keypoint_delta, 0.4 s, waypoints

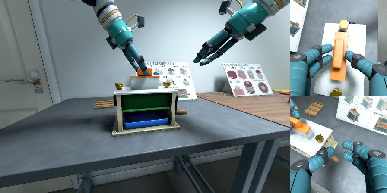R 186 -44 343, -50 65 57, 76 1 66, 13, tips 0 -16 145, 12 15 147, -12 15 146. L -6 -8 343, 53 80 27, 26 15 -95, 23, tips 0 20 144, 12 -19 147, -12 -20 148. Base. Head -11 14. Camera 187, 0 24 97, 100 0 0

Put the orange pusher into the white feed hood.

R500500500497500497504500503t500500499i500500500m500499499 L498495499503501490497498510t500506501i500494500m500495499 B500500500 E500500
